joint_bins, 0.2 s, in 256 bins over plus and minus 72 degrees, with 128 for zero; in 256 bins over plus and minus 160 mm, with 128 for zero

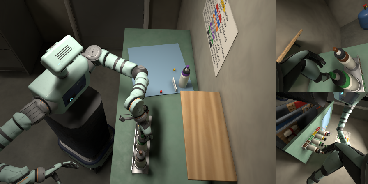R joints -31 78 53 122 146 -59 -95, 406 -378 247, 84 9 -53, -10 99 0, 81, tips 13 -10 103, 18 89 104, 3 90 105. L joints 94 29 -49 82 89 -108 82, 592 -24 241, 0 1 -100, -96 30 0, 26, tips 12 -20 105, 20 -59 105, 5 -59 105. Torso joints 204. Base. Camera 791 -420 1306, -29 47 -83, 85 53 0

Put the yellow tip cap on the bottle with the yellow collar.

128 128 128 128 128 128 128 255 128 128 128 128 128 128 128 128 128 125 135 131 136 132 125 128 99 128 128 128 128 128 128 128 128 128 128 128 128 128
